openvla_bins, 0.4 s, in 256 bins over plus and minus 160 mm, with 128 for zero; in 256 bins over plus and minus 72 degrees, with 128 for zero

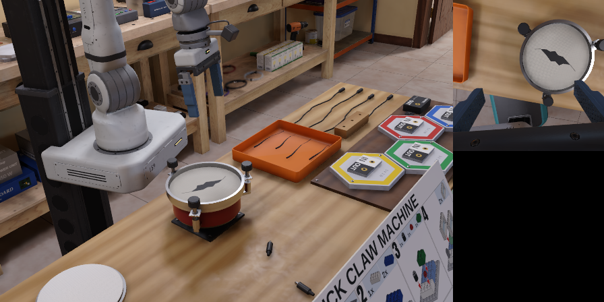R -43 -108 1053, 16 89 43, -41 45 -79, 110. Base. Camera 673, -5 -88 -48

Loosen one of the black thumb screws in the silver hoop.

112 135 131 122 140 119 255 126 128 128
